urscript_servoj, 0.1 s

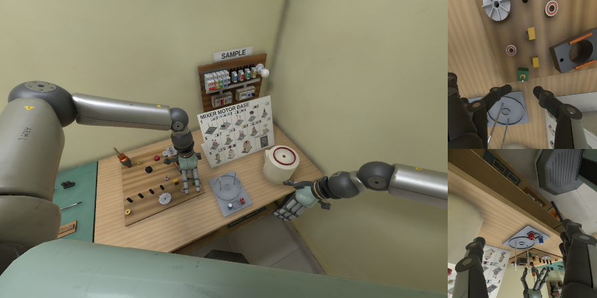R joints 93 70 -124 126 -37 -4 -29, 400 -207 947, 11 46 -88, -97 25 1, 126, tips 0 -75 145, 23 74 147, 0 74 147, -23 74 146. L joints 93 37 -118 104 -64 -2 -9, 485 197 930, -3 -1 -100, 96 27 -3, 36, tips 0 28 145, 23 -102 129, 0 -26 146, -23 -98 133. Torso joints 850. Base. Head 7 51. Camera 131 8 1571, 62 7 -78, 11 -99 0
servoj([1.6145, 1.2161, -2.1706, 2.1906, -0.6440, -0.0734, -0.5052]) # right
rq_move(0) # right
set_thumb([0.000, -0.075, 0.145]) # right
set_index([0.023, 0.074, 0.147]) # right
set_middle([0.000, 0.074, 0.147]) # right
set_ring([-0.023, 0.074, 0.146]) # right
servoj([1.6238, 0.6418, -2.0532, 1.8072, -1.1246, -0.0316, -0.1573]) # left
rq_move(182) # left
set_thumb([0.000, 0.028, 0.145]) # left
set_index([0.023, -0.102, 0.129]) # left
set_middle([0.000, -0.026, 0.146]) # left
set_ring([-0.023, -0.098, 0.133]) # left
set_torso([0.850])
set_base([0.000, 0.000, 0.0000])
set_head([0.1151, 0.8897])

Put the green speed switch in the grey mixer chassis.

set_thumb([0.000, -0.076, 0.145]) # right
set_middle([0.000, 0.074, 0.146]) # right
servoj([1.6030, 0.6367, -2.0607, 1.7934, -1.1057, -0.0533, -0.1709]) # left
rq_move(181) # left
set_thumb([0.000, 0.029, 0.145]) # left
set_index([0.023, -0.102, 0.130]) # left
set_ring([-0.023, -0.102, 0.129]) # left
set_base([0.000, 0.000, 0.0002])
